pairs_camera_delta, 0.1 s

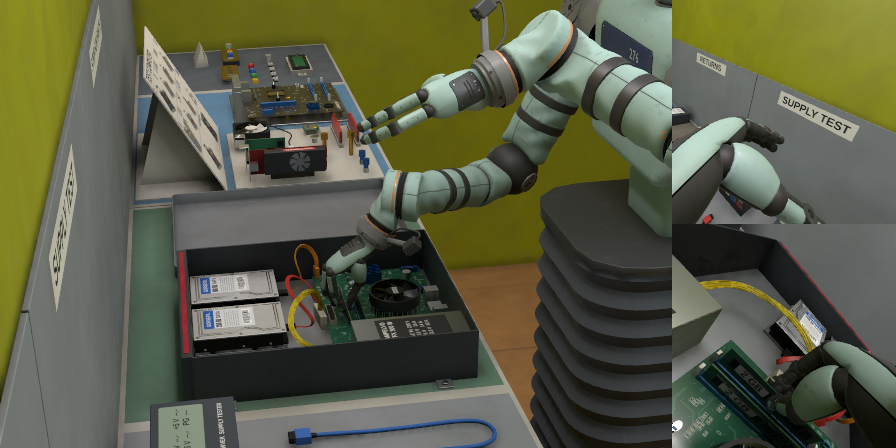R 15 129 1802, 3 91 41, -99 9 -13, 0, tips 13 34 104, 18 43 105, 4 44 104. L 54 -120 1263, -81 29 51, 41 -35 84, 81, tips 13 10 103, 18 -89 104, 3 -89 105. Base. Camera 898, -2 -91 -41

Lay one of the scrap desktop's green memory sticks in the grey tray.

R: position x=+0 y=-5 z=-2 thumb thumb_x=+6 thumb_y=+34 thumb_z=-22 index index_x=-2 index_y=-23 index_z=-14 middle middle_x=+0 middle_y=-12 middle_z=-7 | L: position x=+0 y=+0 z=+0 | base forward=+0 left=+0 turn_left=+0.0
